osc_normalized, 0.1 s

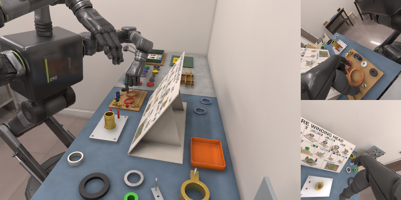R 430 -73 327, 0 0 -100, 100 0 0, 96, tips 15 -12 123, 21 106 124, 4 106 125, -13 107 122, -28 104 102. L 316 247 53, 0 0 -100, -7 100 0, 48, tips 15 -3 125, 15 -91 125, 6 -43 75, -10 -40 66, -21 -40 60. Base. Camera 857 -558 533, -41 77 -50, 87 49 3

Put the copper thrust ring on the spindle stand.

[0.000, 0.000, 0.000, 0.000, 0.000, 0.000, -1.00, 0.000, 0.000, 0.000, 0.000, 0.000, 0.000, 0.000, 0.000, 0.000, 0.000, 0.000, 0.000, 0.000, 0.000, 0.000, 0.005, -0.009, -0.034, 0.000, 0.000, 0.000, -0.01, 0.000, 0.000, 0.000, 0.000, 0.000, 0.000, 0.000, 0.000, 0.000, 0.000, 0.000, 0.000, 0.000, 0.000, 0.000, 0.000, 0.000, 0.000]
